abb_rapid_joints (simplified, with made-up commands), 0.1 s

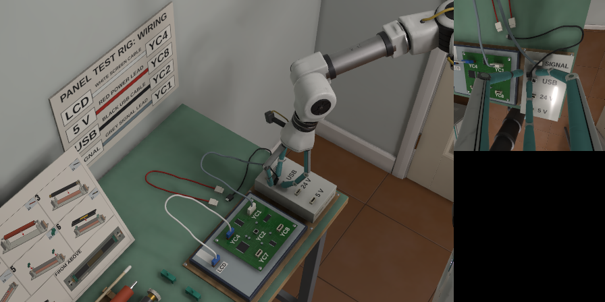R joints 102 65 -114 109 -90 61 -13, 490 -231 72, 16 17 -97, -54 -81 -23, 27, tips 0 -22 199, 19 11 199, -13 8 199. Torso joints 389. Base. Camera 142 731 1437, 29 -56 -78, -89 -46 0
MoveAbsJ [102.0,64.7,-114.5,109.3,-89.7,61.1,-12.8], v10, fine, tool0;
g_MoveTo 27.3;
Set_thumb [0.0,-22.3,199.4];
Set_index [19.3,11.2,199.3];
Set_middle [-13.5,7.7,199.4];
Set_torso [388.9];
Set_base [0.0,0.0,0.0];

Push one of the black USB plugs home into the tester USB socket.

g_MoveTo 19.6;
Set_thumb [0.0,-16.2,200.4];
Set_index [14.3,8.2,200.3];
Set_middle [-13.3,8.0,199.5];
